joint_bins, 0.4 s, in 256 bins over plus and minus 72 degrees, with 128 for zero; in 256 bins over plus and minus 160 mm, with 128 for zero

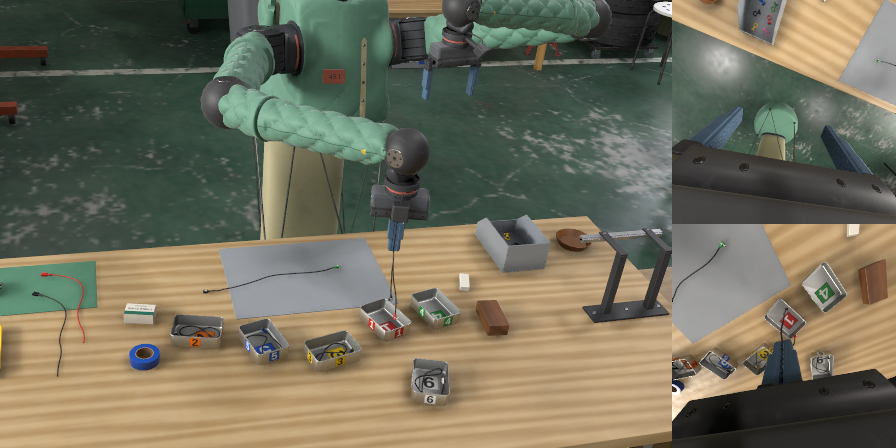R joints 99 30 -89 60 94 -98 -126, 1007 -265 200, -1 0 -100, 40 91 0, 1. L joints 115 35 -86 111 115 -99 79, 631 46 343, 0 0 -100, 0 -100 0, 110. Torso joints 569. Camera 2277 -999 1123, -77 37 -52, 38 92 8

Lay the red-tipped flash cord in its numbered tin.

127 126 130 125 127 127 79 6 128 128 128 128 128 128 128 255 127
